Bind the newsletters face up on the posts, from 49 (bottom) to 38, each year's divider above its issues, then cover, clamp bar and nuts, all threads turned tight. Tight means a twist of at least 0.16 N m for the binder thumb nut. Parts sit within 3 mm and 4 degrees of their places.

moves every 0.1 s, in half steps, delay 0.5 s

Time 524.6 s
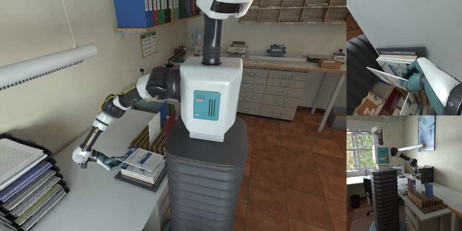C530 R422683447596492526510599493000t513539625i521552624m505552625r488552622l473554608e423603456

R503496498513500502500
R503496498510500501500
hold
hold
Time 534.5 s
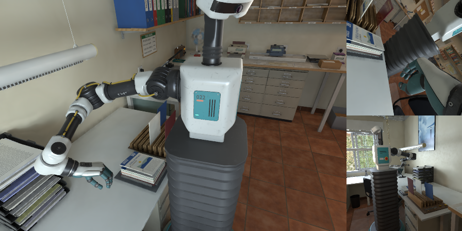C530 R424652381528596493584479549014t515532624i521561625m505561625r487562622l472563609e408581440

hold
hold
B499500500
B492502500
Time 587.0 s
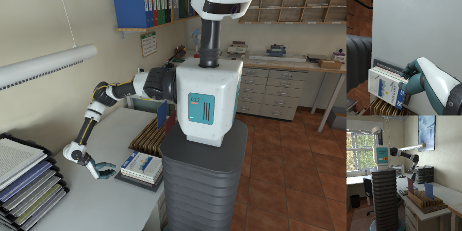C530 R413682427578536551493586449014t515532624i521561625m504562625r488562622l473564609e416588458

R520444416459444506500
R521442418459444506500
R521440425461444509500
R520440428459444510500
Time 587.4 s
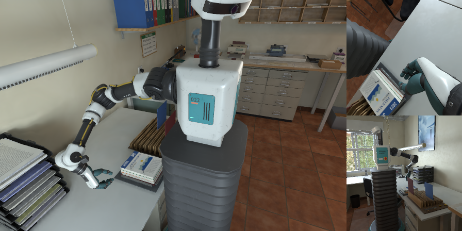C530 R416676409556553564517568428014t515532624i521561625m504562625r488562622l473564609e415590455

R513442432458444508500
R506446436458444504500
R498452441460446498500
R493458444459446494500
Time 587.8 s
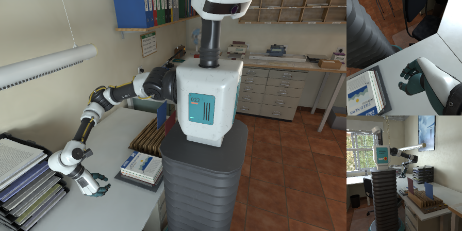C530 R418666393528573562544548424014t515532624i521561625m504562625r488562622l473564609e413591451

R488460444455446491500
R485460444453446491500
R488458444454448492500
R490458443452450493500
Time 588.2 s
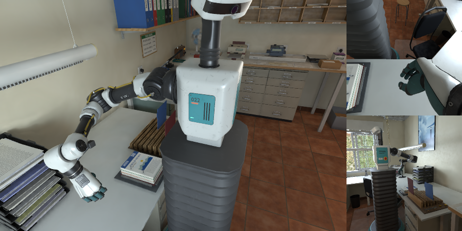C530 R419656378502589545569531435014t515532624i521561625m504562625r488562622l473563609e412591448

R493454444450450494500
R493450444449450495500
R495448445448450498500
R498446445448454498500
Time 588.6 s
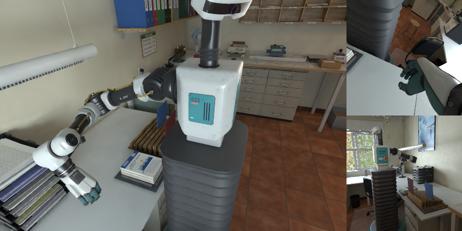C530 R417648367495599516590512458014t515532624i521561625m504562625r488562622l473563609e411593443

R499448452452460501500
R502454460459466501500
R502464471468474500500
R503474482479484501500
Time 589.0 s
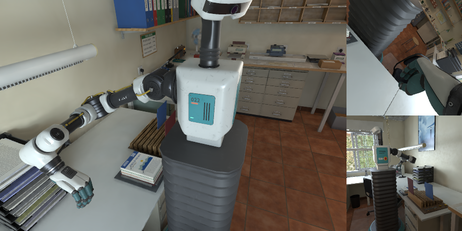C530 R415640354499598481599499489014t515532624i521561625m504562625r488562622l473563609e410595439

R502486492488492500500
R502492496
R502496499500500500500
hold
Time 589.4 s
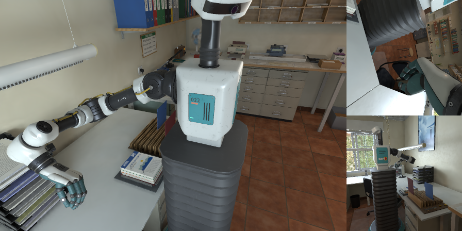C530 R414630344508587452598501518014t515532624i521561625m504562625r488562622l473563609e410596434

hold
B498500499
B492502496
B484504492
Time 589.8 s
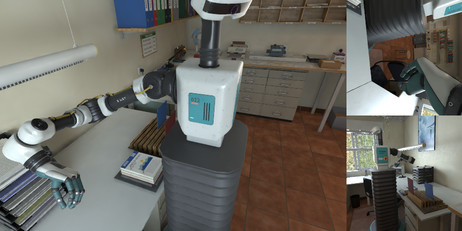C530 R414626341513582444597503526014t515532624i521561625m504562625r488562622l473563609e409595433

B475506488
B467508485
B459511481
B452513477
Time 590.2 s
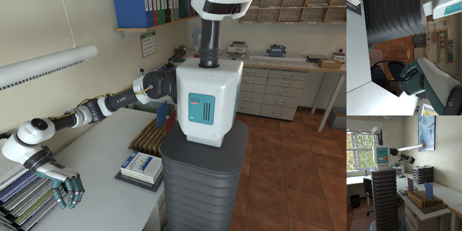C530 R414626341512582444597503525014t515532624i521561625m504562625r488562622l473563609e410596433

B447514474
B441515471
R502498499 B436516469
B433517468
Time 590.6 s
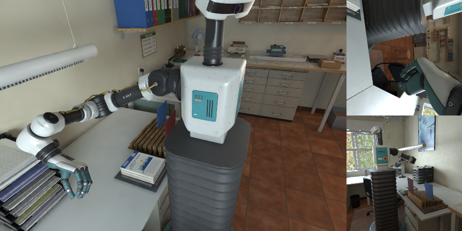C530 R418626352511582444597503522014t515532624i521561625m504562625r488562622l473563609e416595445

B431519467
B430519466
B429519465
B431519466
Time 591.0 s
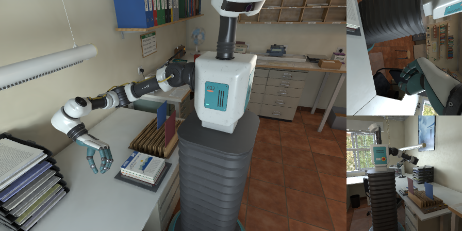C530 R429626379506582443599503515014t515532624i521561625m504562625r488562622l473563609e433595471

B432518467
B436517469
B440516471
B445514474
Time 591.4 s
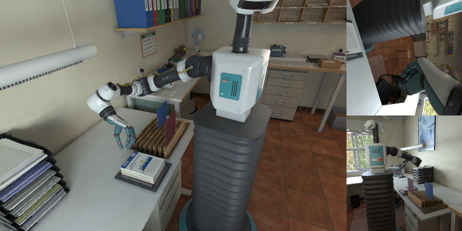C530 R445626412501582443600503505014t515532624i521561625m504562625r488562622l473563609e458596503

B452512477
B460510481
B467509484
B475506488
